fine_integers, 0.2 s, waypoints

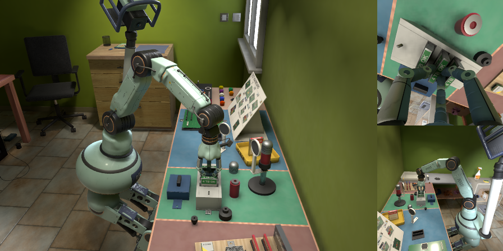R 437 -235 102, 0 0 -100, 14 -99 0, 8, tips 0 -17 145, 7 7 143, -7 6 143. Base. Camera 557 -1151 820, -19 86 -48, 98 20 -2
43740,-23488,10248,-31333,-2163,77,787,0,-1716,14466,672,654,14302,-668,643,14282,0,0,0

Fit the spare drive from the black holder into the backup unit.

43738,-23488,9048,-31332,-2168,102,1992,0,1586,12112,-629,-1840,12611,248,-1848,12884,-3,18,-1
